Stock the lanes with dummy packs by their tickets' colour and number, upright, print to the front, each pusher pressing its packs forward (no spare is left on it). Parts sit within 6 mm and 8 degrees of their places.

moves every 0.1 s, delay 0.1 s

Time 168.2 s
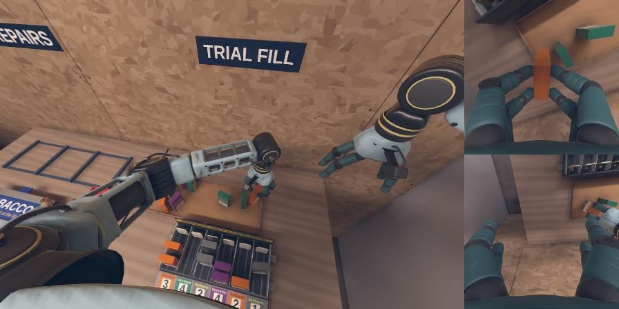C549 R573585308500600500405500530112t519434631i519566631m481566631r481434631e618543248 L526643331501600499426502567017t519517631i519483630m481483630r481517630e452590308 E517549

L488502461497526499500
L488502462497525500500
L488501462497525500500
L489501462497525499500
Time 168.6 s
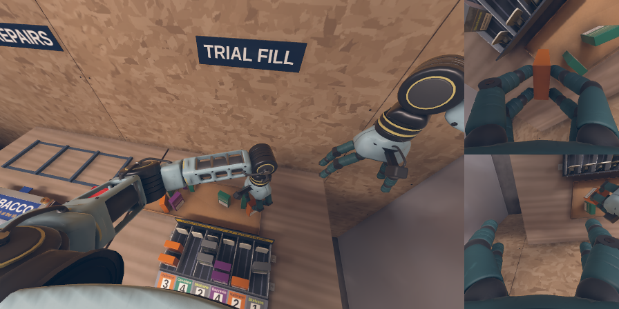C549 R573585309500600500405500530112t519434631i519566631m481566631r481434631e619543248 L522644319501600496449504586017t519517631i519483630m481483630r481517630e446592307 E517549

L488501462497525499500
L489501462497525499500
L488501462497525500500
L489501462497525499500
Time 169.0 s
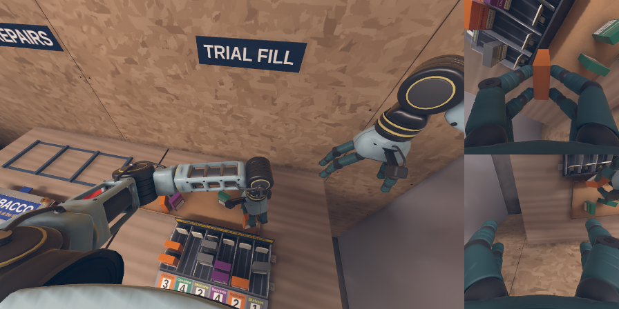C549 R573585309500600500405500530112t519434631i519566631m481566631r481434631e619543248 L518644306501600493476507597017t519517631i519483630m481483630r481517630e441593306 E517549

L489501462497525499500
L489501465497524499500
L490501468497521500500
L492500476498516500500
